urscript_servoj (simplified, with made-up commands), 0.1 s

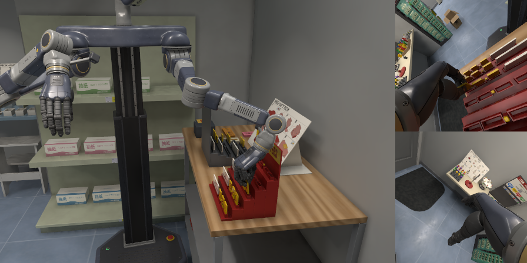R joints 43 81 -59 101 57 -97 44, 532 -193 415, 0 0 -100, 100 0 0, 96, tips 15 -12 123, 21 106 124, 4 106 125, -13 107 122, -28 104 102. L joints 6 75 98 43 -68 -99 -148, 521 372 144, 2 13 -99, 10 99 13, 1, tips 15 -39 124, 24 -54 125, 7 -55 125, -10 -43 56, -22 -41 51. Torso joints 700. Base. Camera 1415 -47 700, -91 24 -35, 25 97 1
right: servoj([0.7573, 1.4112, -1.0289, 1.7665, 0.9893, -1.6956, 0.7659])
right: rq_move(0)
right: set_thumb([0.015, -0.012, 0.123])
right: set_index([0.021, 0.106, 0.124])
right: set_middle([0.004, 0.106, 0.125])
right: set_ring([-0.013, 0.107, 0.122])
right: set_little([-0.028, 0.104, 0.102])
left: servoj([0.1003, 1.3107, 1.7024, 0.7548, -1.1942, -1.7213, -2.5786])
left: rq_move(253)
left: set_thumb([0.015, -0.039, 0.124])
left: set_index([0.024, -0.054, 0.125])
left: set_middle([0.007, -0.055, 0.125])
left: set_ring([-0.010, -0.043, 0.056])
left: set_little([-0.022, -0.041, 0.051])
set_torso([0.700])
set_base([0.000, 0.000, 0.0000])

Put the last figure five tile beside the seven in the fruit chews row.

left: servoj([0.1144, 1.2984, 1.7028, 0.7297, -1.1877, -1.7094, -2.5740])
left: rq_move(254)
left: set_thumb([0.017, -0.048, 0.121])
left: set_index([0.023, -0.049, 0.123])
left: set_middle([0.006, -0.049, 0.122])
left: set_ring([-0.011, -0.043, 0.056])
set_base([0.000, 0.000, -0.0001])
